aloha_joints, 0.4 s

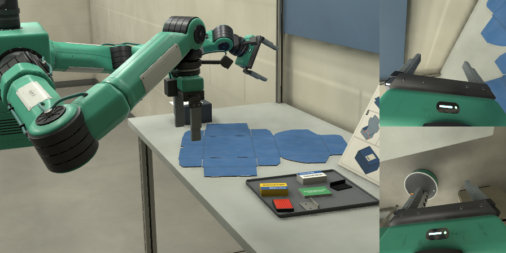R joints 35 83 -11 122 -82 113 -143, 406 -460 246, 0 0 -100, 0 -100 0, 110. L joints 77 26 -62 59 31 -53 -38, 943 274 237, 86 9 -50, -47 -22 -86, 110. Torso joints 633. Base. Camera 35 -1687 602, 28 92 -27, 95 -30 -3
[1.343, 0.456, -1.077, 1.035, 0.546, -0.927, -0.663, 1.00, 0.605, 1.442, -0.200, 2.133, -1.439, 1.971, -2.502, 1.00, 0.633, 0.000, 0.000, 0.000]

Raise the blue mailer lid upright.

[1.361, 0.437, -1.018, 0.915, 0.870, -1.173, -0.321, 1.00, 0.607, 1.440, -0.200, 2.132, -1.439, 1.973, -2.501, 1.00, 0.633, 0.000, 0.000, 0.000]
